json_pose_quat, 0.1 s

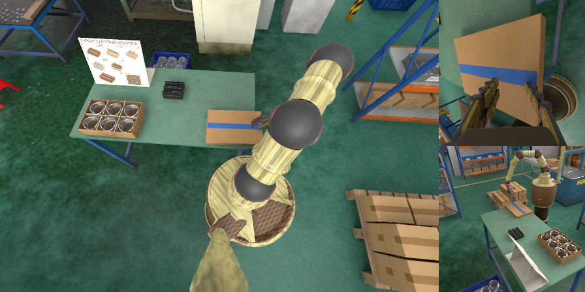R 291 -381 79, 37 45 -81, -53 -61 -58, 56. Base. Camera 19 147 1021, 30 -24 -92, -62 -78 0
{"arm": {"position": [0.291, -0.381, 0.079], "rotation": [0.289, -0.892, 0.332, -0.102], "gripper": 0.056}, "base": [0.000, 0.000, 0.000]}

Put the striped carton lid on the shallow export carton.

{"arm": {"position": [0.264, -0.407, 0.076], "rotation": [0.399, -0.849, 0.314, -0.146]}}
